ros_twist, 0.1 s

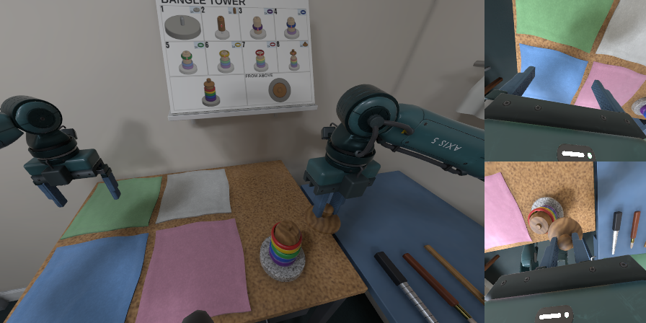R 328 -241 1011, 0 0 -100, 0 -100 0, 26. L 502 284 981, 0 0 -100, 0 -100 0, 110. Base. Head -12 35. Camera 116 -18 1308, 80 -17 -57, -21 -98 0

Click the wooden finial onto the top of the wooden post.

right_twist: {linear: {x: 0.046, y: 0.154, z: -0.029}, angular: {x: 0.00, y: 0.00, z: 0.00}}
right_gripper: {position: 0.000}
left_twist: {linear: {x: 0.000, y: 0.000, z: 0.000}, angular: {x: 0.00, y: 0.00, z: 0.00}}
left_gripper: {position: 0.110}
cmd_vel: {linear: {x: 0.000, y: 0.000}, angular: {z: 0.00}}
head: {pan: 0.00, tilt: 0.00}
